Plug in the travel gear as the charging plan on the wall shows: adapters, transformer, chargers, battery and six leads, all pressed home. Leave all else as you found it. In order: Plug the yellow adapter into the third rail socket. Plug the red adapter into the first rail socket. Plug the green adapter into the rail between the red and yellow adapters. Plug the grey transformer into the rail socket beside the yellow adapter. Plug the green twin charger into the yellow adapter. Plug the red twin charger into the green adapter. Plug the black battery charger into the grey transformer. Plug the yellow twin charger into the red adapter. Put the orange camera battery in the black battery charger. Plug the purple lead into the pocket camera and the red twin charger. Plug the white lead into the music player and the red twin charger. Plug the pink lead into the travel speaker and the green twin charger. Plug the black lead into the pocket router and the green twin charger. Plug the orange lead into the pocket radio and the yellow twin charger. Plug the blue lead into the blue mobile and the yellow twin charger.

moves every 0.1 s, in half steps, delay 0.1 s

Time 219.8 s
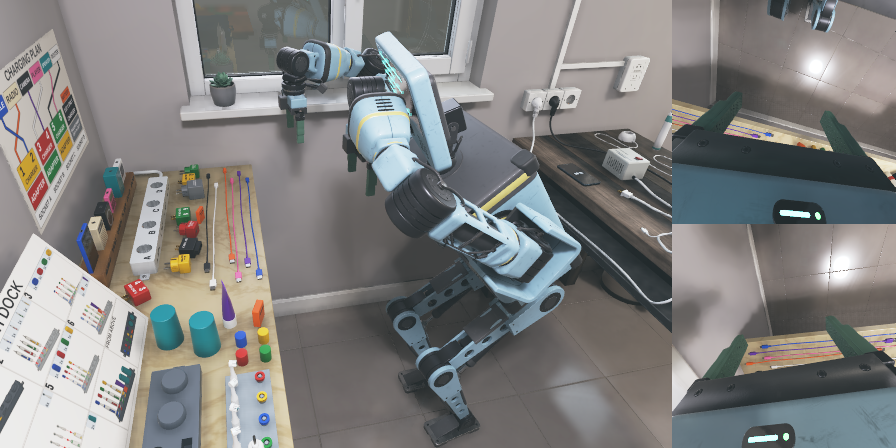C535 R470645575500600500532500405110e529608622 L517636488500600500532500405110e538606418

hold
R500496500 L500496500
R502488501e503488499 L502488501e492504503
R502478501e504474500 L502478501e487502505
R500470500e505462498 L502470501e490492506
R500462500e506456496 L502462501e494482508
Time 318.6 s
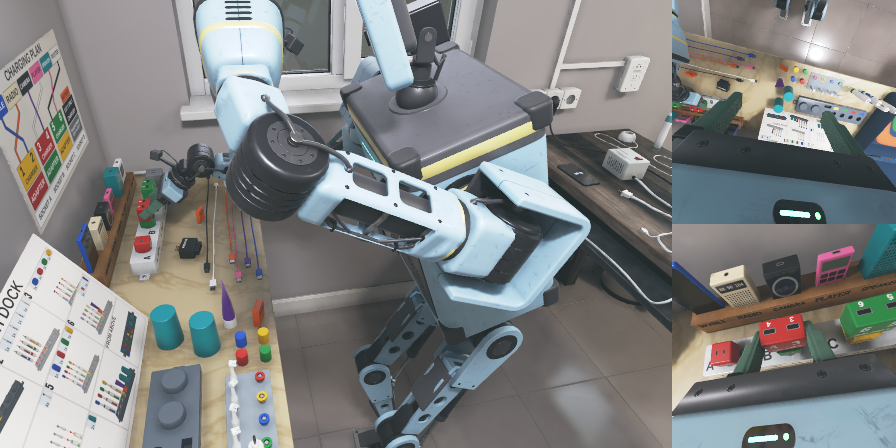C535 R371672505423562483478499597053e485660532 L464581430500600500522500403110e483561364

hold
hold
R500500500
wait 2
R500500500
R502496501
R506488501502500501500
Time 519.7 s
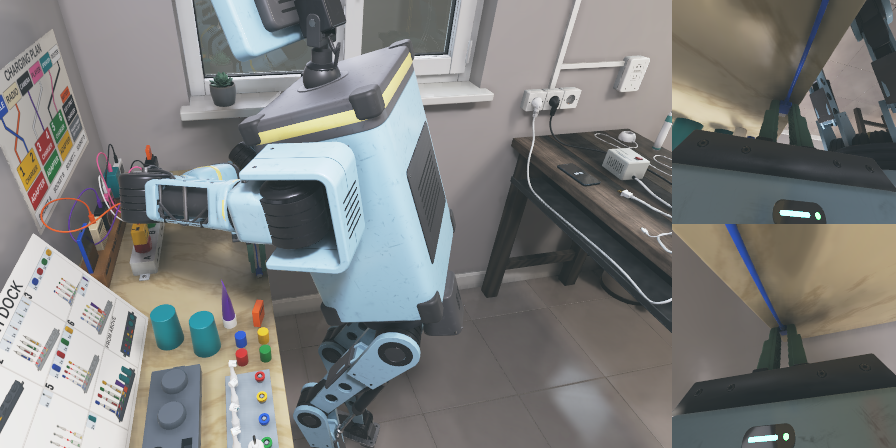C535 R426687586484571569402500478011e489615592 L453688469512587451597500524015e411614433

R501434494 L497436505
R501424494 L498424508
R499418488499500502500e506462510 L495418506
R497422479496504505500e505464509 L487424498
R490430462489508514500e497478501 L476432486
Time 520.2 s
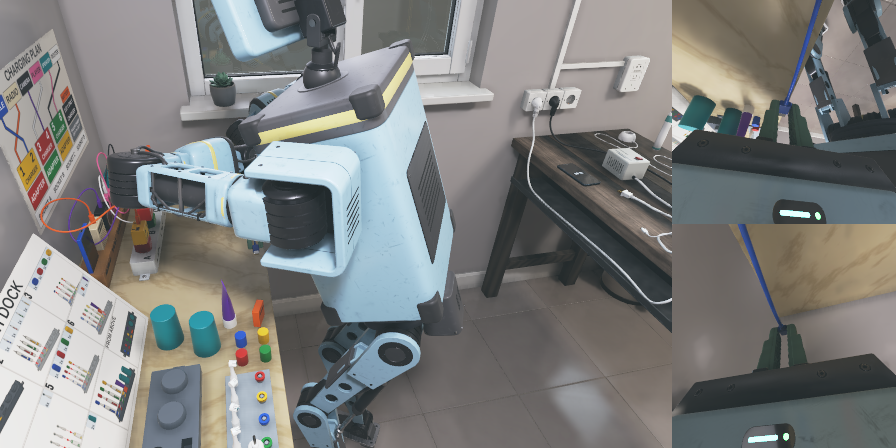C535 R426667581483572567402496480011e491607594 L451668469512587452597500523015e409602431

R480444441483514525500e487488496 L459444469
R473456418476520535500e474496490 L441458452
R463466398468524544500e465504485 L422472436
R459472387461528548500 L415480428
R459476382458530546500 L413484422499500502500e484456408
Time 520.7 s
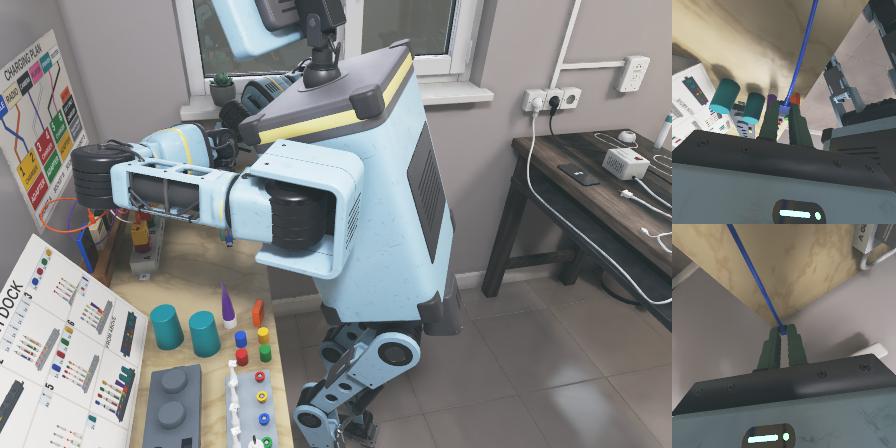C535 R418657559469579552408462503011e484607591 L435659456512587452597499524015e402594412

R459476382454532544500 L417486429500496509500e493442417
R460478381450532543500 L425490439501488521500
R458476380450532540500 L439494453502478537500
R456476379447532537500 L450494465505468554500
R457476382445532531500 L462496477509460564500
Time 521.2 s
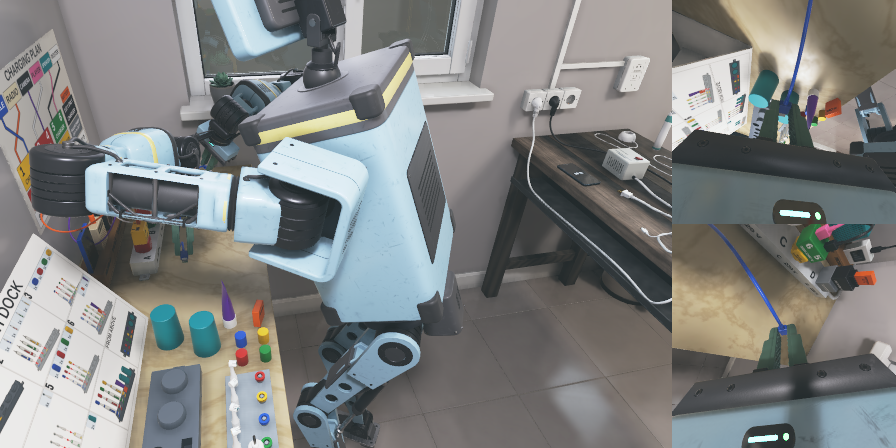C535 R407650526450582526435444551011e470614581 L416656440496589454589524539015e402583395

R460476381442532528500 L469496485516456572500
R460476381441532525500 L472496489522454575500
R461476379439532521500 L473496491531454575500
R460476381440530518500 L473496491538454574500e501492507
R460476381444526515500e462538426 L474494490543456572500e500498509
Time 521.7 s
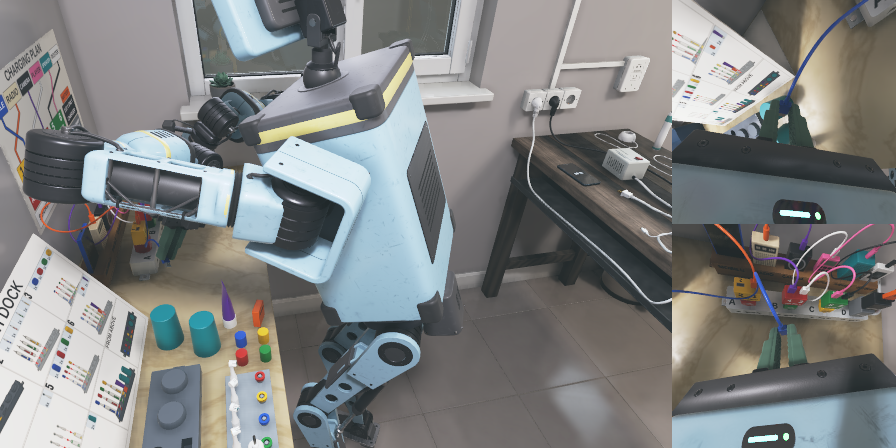C535 R397644493437577497465474590011e458626564 L408655437454581463534554577015e403578395

R456480388453520510500 L474492490549460568500e500508509
R450484400465514508500 L473492491555464566500e496516505
R441494420478510505500 L476494490554470559500e498508517
R430502442 L480492490549476550500e499506520
R421506462497500501500 L484492492539482539500e497514510
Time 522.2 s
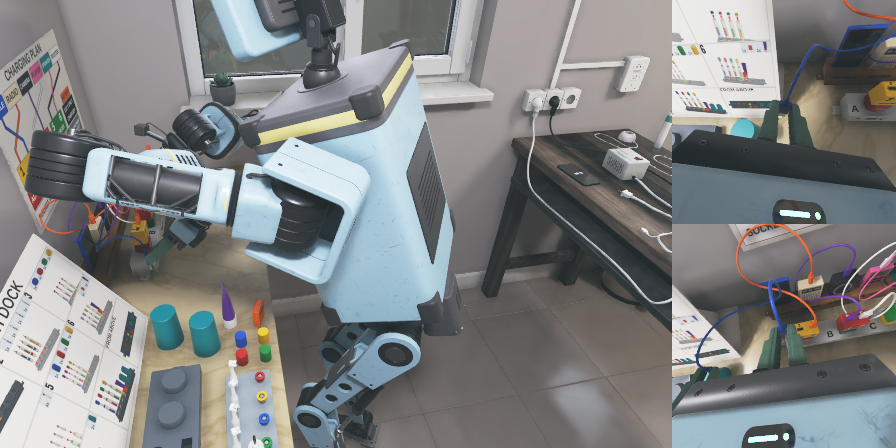C535 R380641468432571484478500598011e449630544 L401653434420556478481511598015e403580397

R413514473 L487498494527488526500e495518502
R409516481 L491498496515494514500
R416522486
R428520488501500503500
R442522492 L500500500500500500500
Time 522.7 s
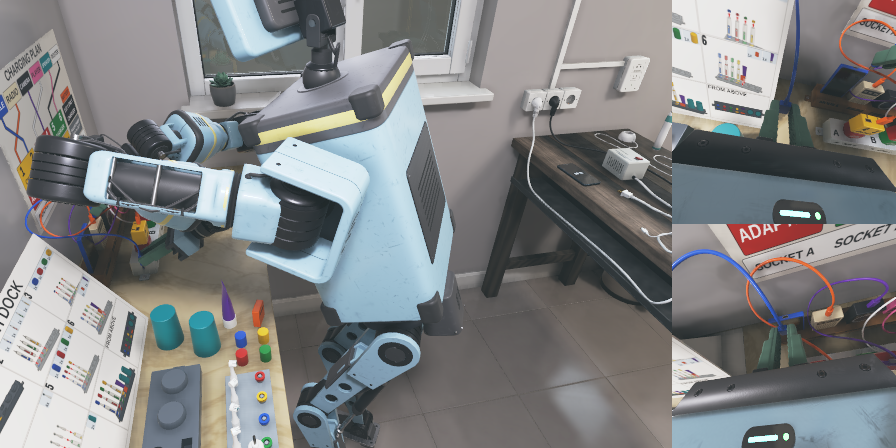C535 R360645462432571484478501597011e444626531 L400653433416550480477500597015e402582398

R458518495
R472514498
R485508499
hold
hold
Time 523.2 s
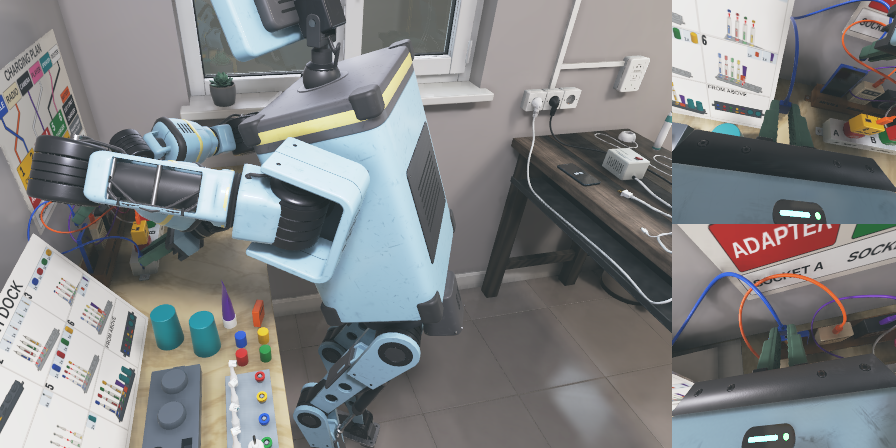C535 R354648461431571484478500597011e443625526 L400653433416550480477500597015e402582397

hold
R501504503
R501508503
R504510502502498501500
R504510502
R502512501502500501500
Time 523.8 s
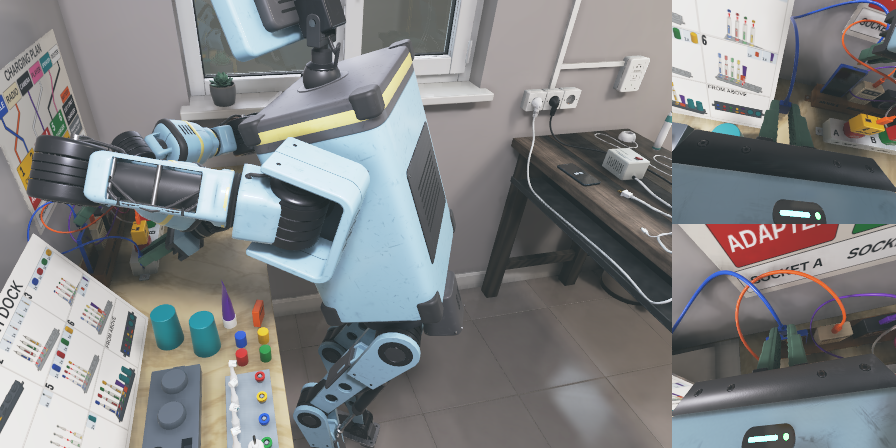C535 R354650462431571484477499597011e443626527 L400653433416550480477500597015e402582397

R500514500
R501512498
R500512500
R500516500
R501520503
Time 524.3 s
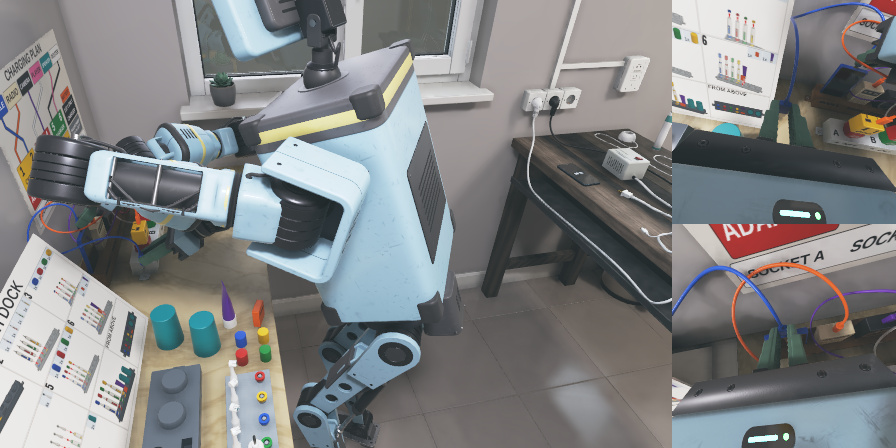C535 R354652461430569484477499597011e444627527 L400653433416550480477500597015e402582397

R501524503
R499528502
R499530502
R499528502
R501532503
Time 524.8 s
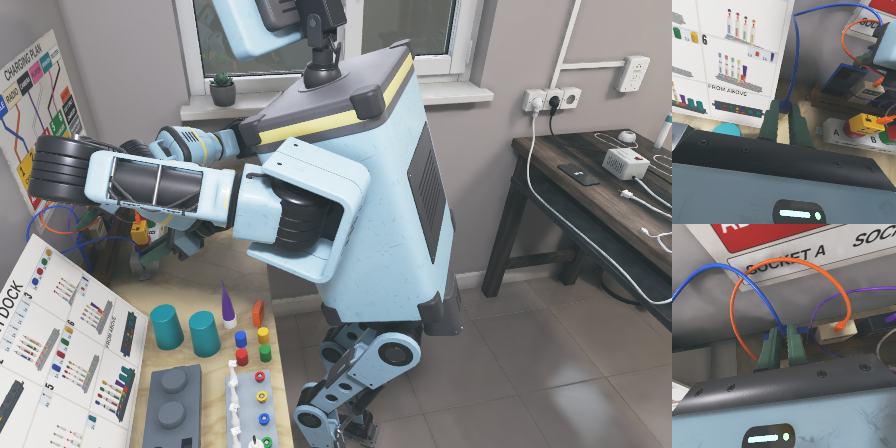C535 R354653461428568484477499597011e444628527 L400653433416550480477500597015e402582397

R498502499501500498500
R497502501
R497502501500500496500
hold
R502502501501500498500
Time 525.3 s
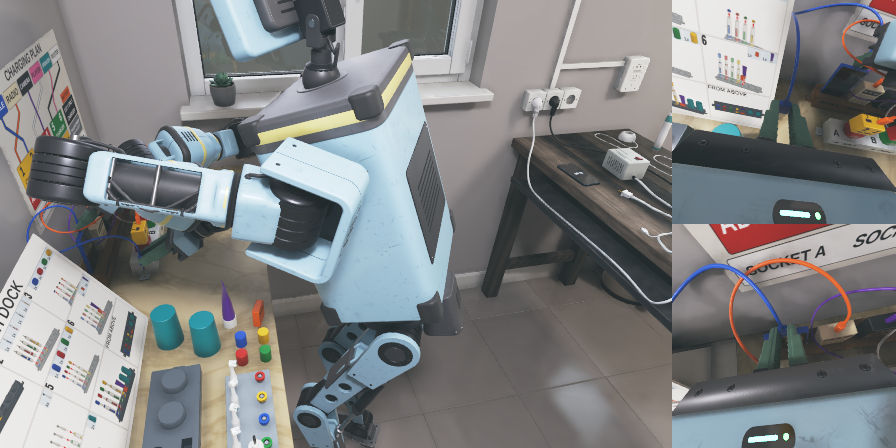C535 R354653461430569484477499597011e444628527 L400653433416550480477500597015e402582397

hold
R500502500501500498510
R500502500501500498508
R499502502501500498500 L500502500
R500500500
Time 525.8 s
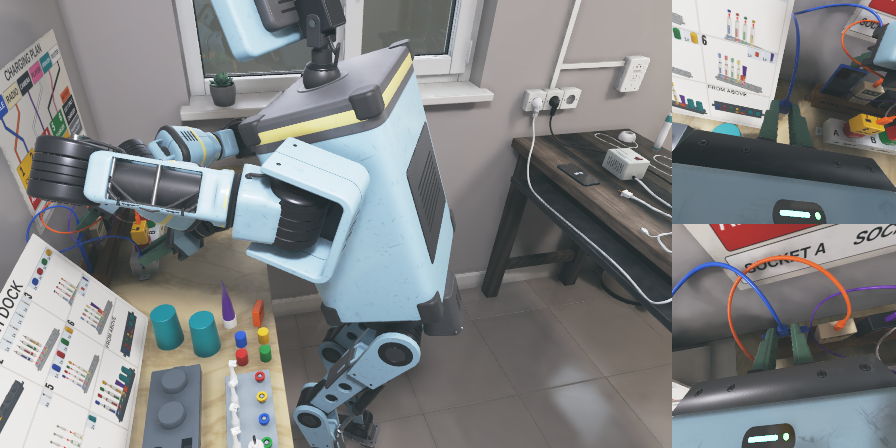C535 R354653462430570484477498597019e444628527 L400653433416550480477500597015e402582397

hold
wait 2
R502496501
R505492503
R512482503
R520472505
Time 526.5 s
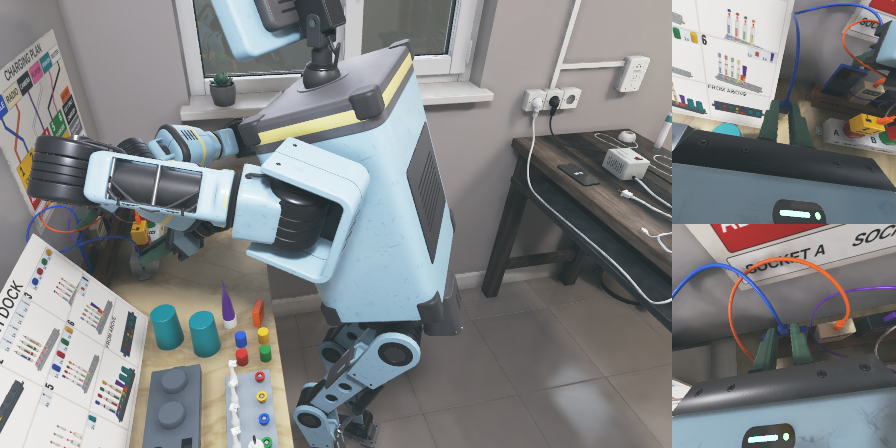C535 R355652462431570484477498597019e444627528 L400653433416550480477500597015e402582397

R534464508
R549462513
R566464514
R580470519
R590476526
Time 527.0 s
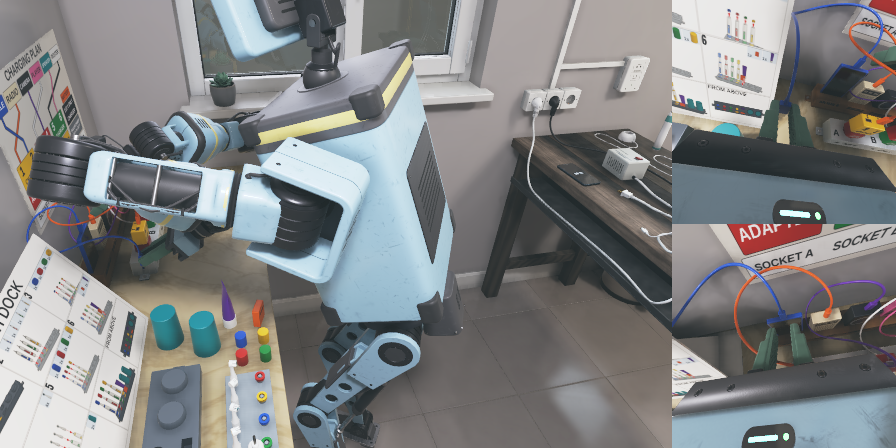C535 R371642465430570484477499597019e446628538 L400653433416550480477500597015e402582397

R592480531
R582482546501500498500
R570484563
R553486583 L497500507
R538486601 L491500518
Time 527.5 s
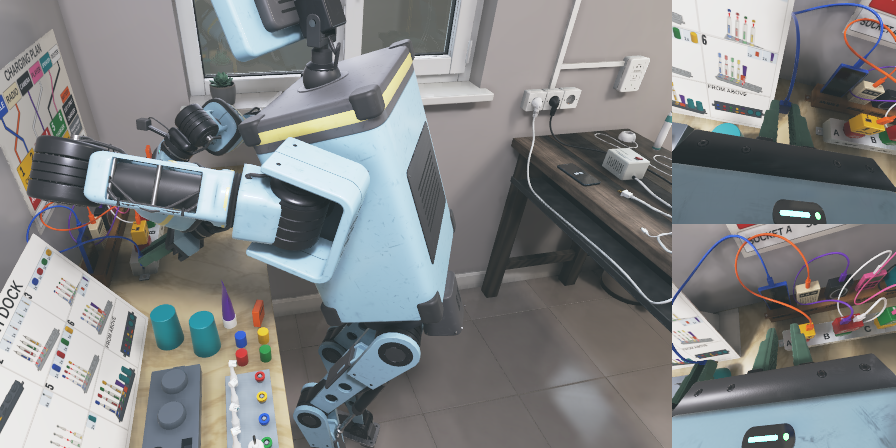C535 R391636480430570484477499597019e455630555 L399653433416550480477500597015e402582398

R528488611 L482500538
R527490615 L472500558
R526492617 L464502580
R526492617 L456506596e505502558
R524492616e591476577 L450508604e510506567
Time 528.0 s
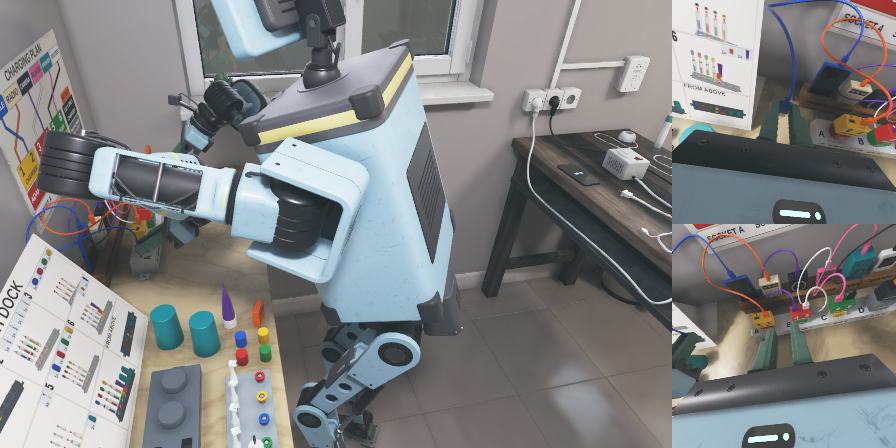C535 R397634508431570484477499597019e474628579 L392653448416550479476500597015e403583408

R524494616e597472571 L449508606e512512568
R521494603e591474555 L456510596e512516562
R520498587e579476543 L463512582
R515498565 L470508561
R510500545 L479508539499502502500
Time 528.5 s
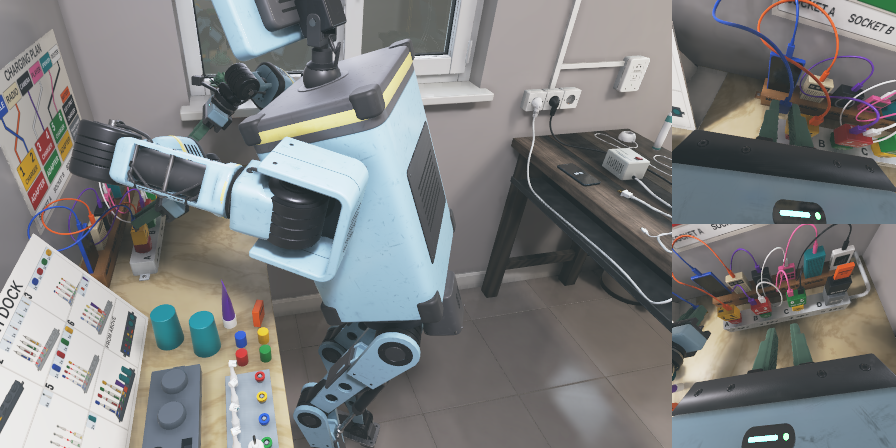C535 R403632536431570484477499597019e496621593 L380656473416551479476500597015e406587423

R502498523 L488504521
R501500507
hold
R500500500
hold
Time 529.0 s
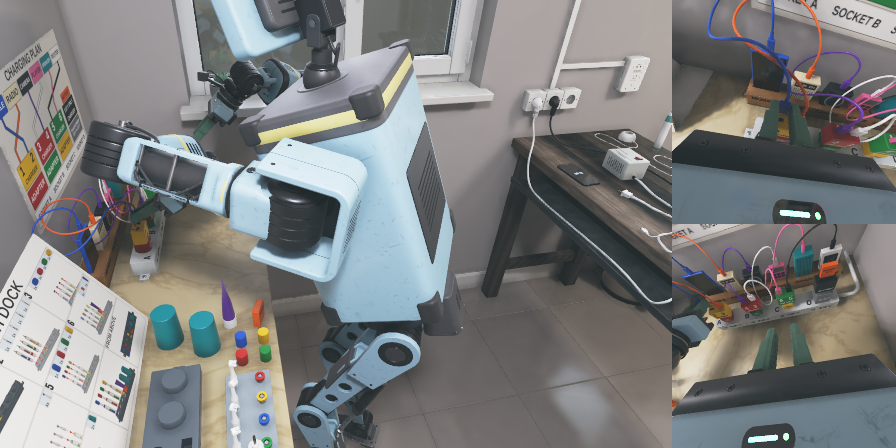C535 R404632540431570484477499597019e499620594 L378657477416550480477500597015e407588425

hold
L500502500
L503508499
L504512500
L504512502
L502510501498500499500
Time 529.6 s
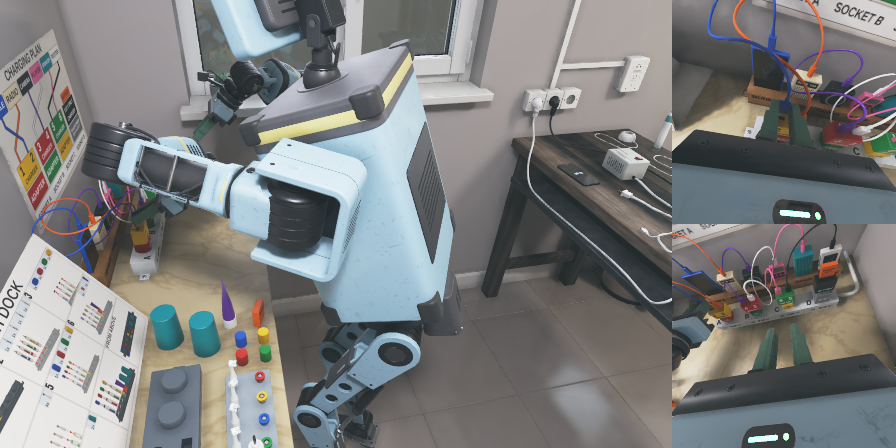C535 R404632540431570484477499597019e499620594 L379659477416550480477500597015e407590426

L500510500
L500512500
L500512500
L500514500
L500516500
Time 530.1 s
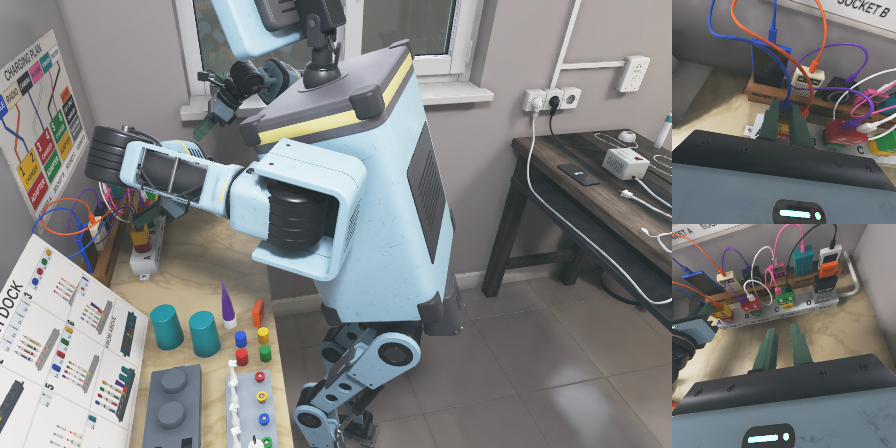C535 R404632540431570484477499597019e499620594 L379661477416549479477501597015e407592427

L500518500
L502520501501502498500
L500524500
L499524502
L499524502
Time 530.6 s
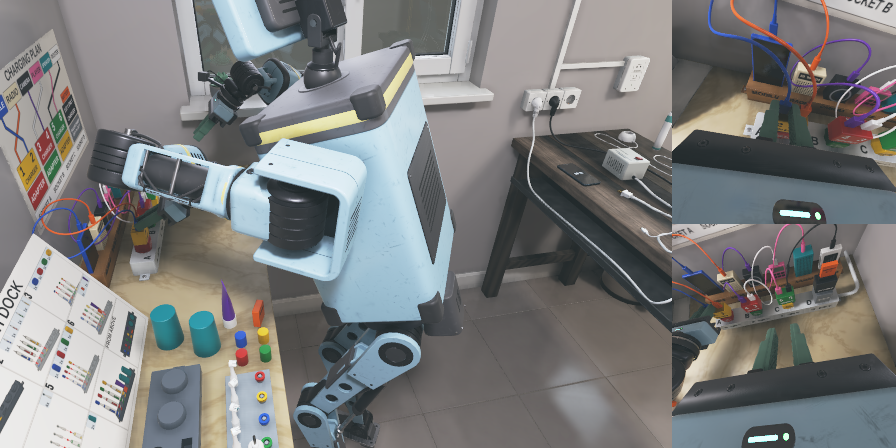C535 R404632540431570484477499597019e499620594 L379663477415548479477501597015e407593428

L499530502
L499502502502500496500
L499502502501502494500
hold
hold
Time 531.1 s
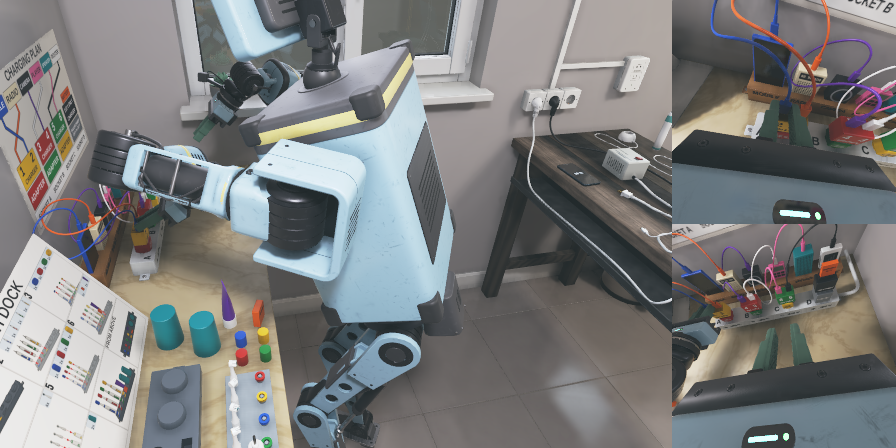C535 R403632540431570484477499597019e499620594 L379663476415548479477502597015e407593427

hold
L498502504
L498504504502500496500
hold
L499506502
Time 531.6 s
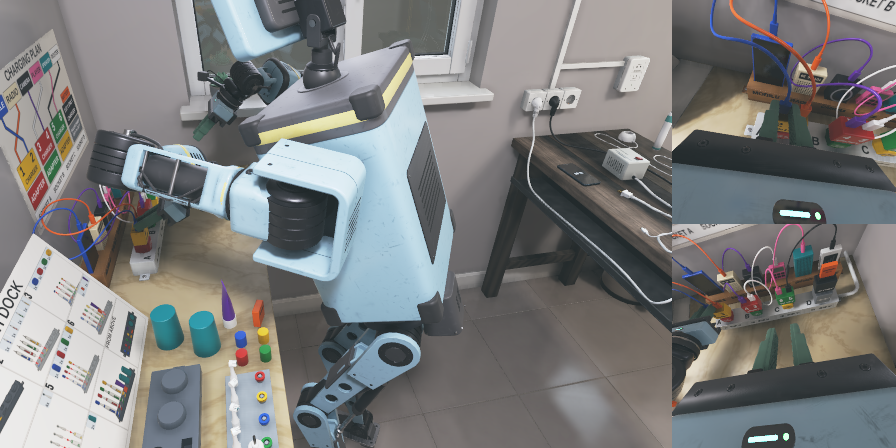C535 R404632540431570485477499597019e499620594 L379663477416549479476501597015e407593427

hold
hold
L499500502500500500500
hold
hold
hold
L500500500500500500500
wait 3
L500500500500500500510
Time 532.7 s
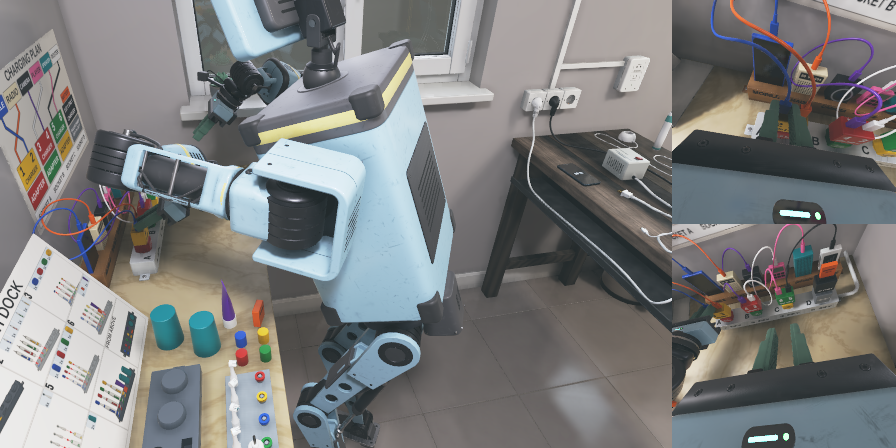C535 R404632540431570484477499597019e499620594 L379663477416549478476502597015e407593427

L500500500500500500504
hold
hold
hold
L502502501
L504502502503502499500
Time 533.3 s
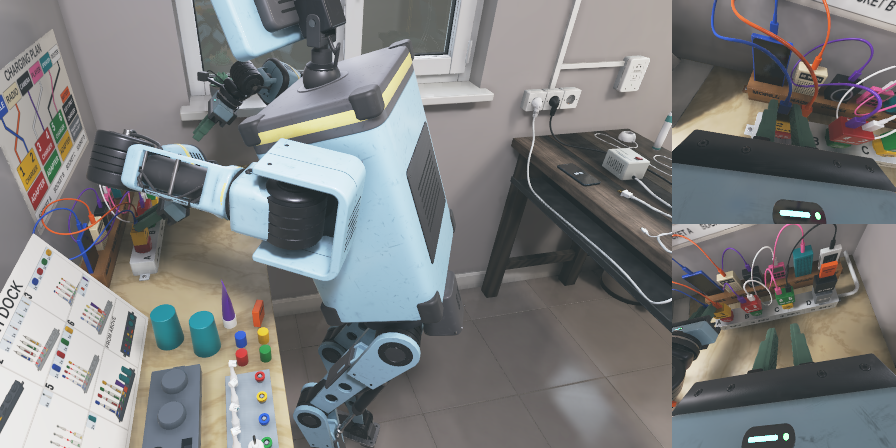C535 R404632540431570484477499597019e499620594 L379663477416549478476502597019e407593427

L509494504
L515484505
L530472508
L540464508500500500521
L544462510
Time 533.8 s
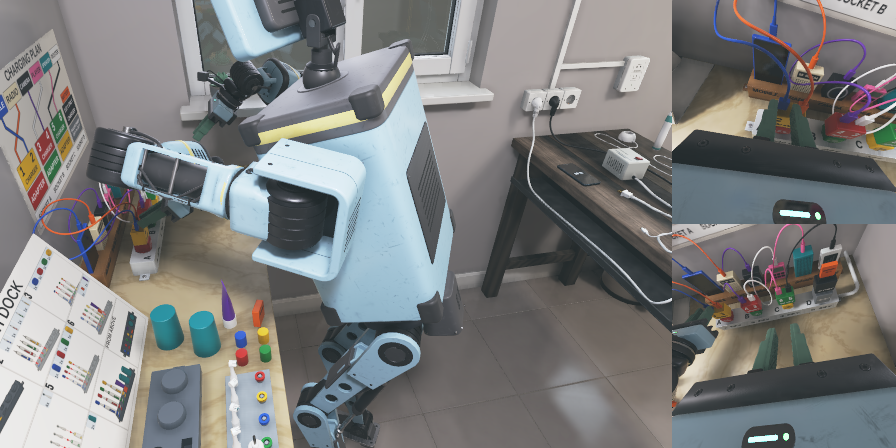C535 R404632540431570484477499597019e499620594 L384658478416550480477501597019e407590428

L542464509e511472519
L536470508e513464520
L527480504e515468520
L514490502
hold
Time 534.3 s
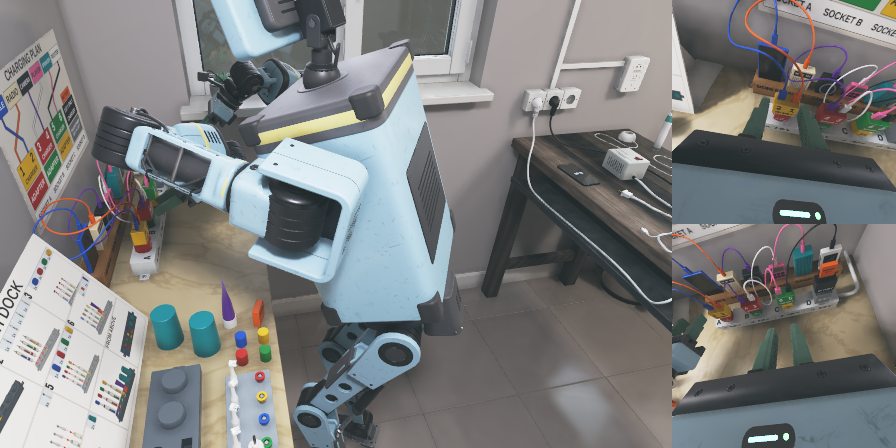C535 R404632540431570484477499597019e499620594 L394650480415549480477501597040e410583433

hold
hold
hold
hold
hold
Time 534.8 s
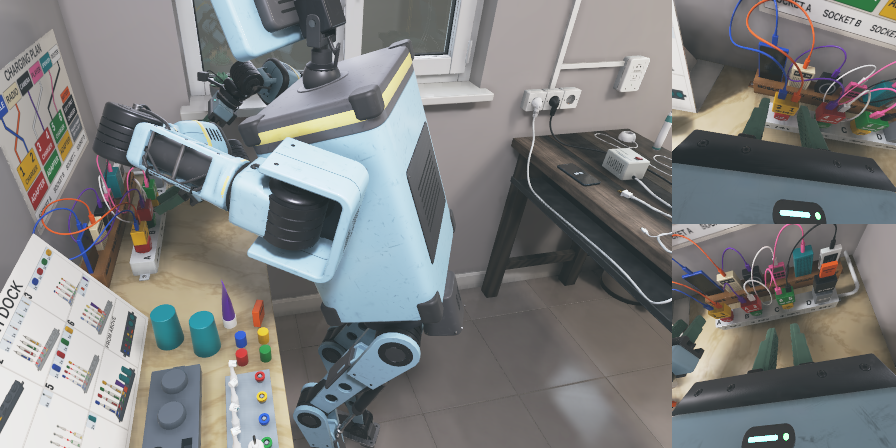C535 R404632540431570484477499597019e499620594 L394651480416550480477501597040e410583433

hold
hold
hold
hold
hold
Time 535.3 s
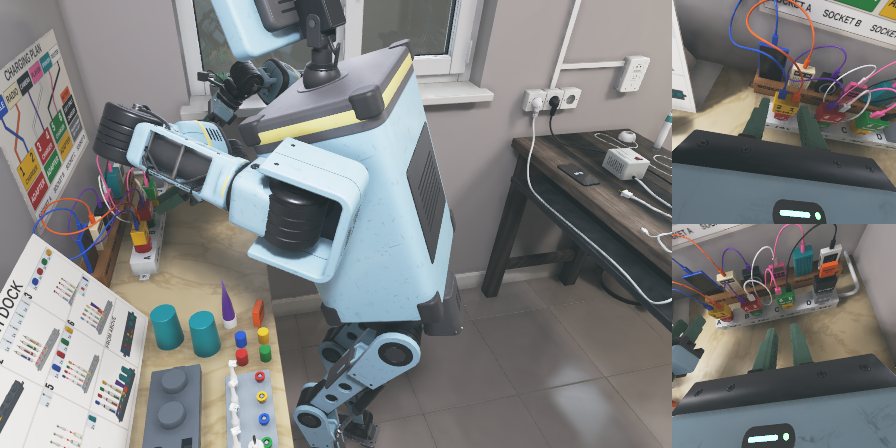C535 R404632540431570484477499597019e499620594 L394651480416550480477501597040e410583433

done
